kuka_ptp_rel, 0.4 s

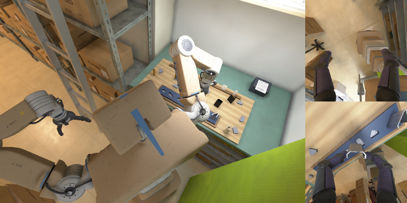R joints 125 7 97 135 58 16 -39, 172 -500 152, 0 0 -100, -97 26 0, 42, tips 0 -29 146, 0 30 146. L joints 133 39 -105 122 -84 34 -99, 318 259 255, 0 0 -100, 0 -100 0, 126, tips 0 75 146, 0 -74 147. Torso joints 541. Base. Camera -139 47 979, 45 -27 -85, -51 -86 0

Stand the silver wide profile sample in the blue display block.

R: PTP_REL {A1 -3.48, A2 -6.25, A3 7.20, A4 -0.01, A5 0.50, A6 -4.04, A7 -19.79}
R: GRIP(27.1)
L: PTP_REL {A1 0.08, A2 0.00, A3 0.04, A4 0.02, A5 -0.04, A6 0.08, A7 0.02}
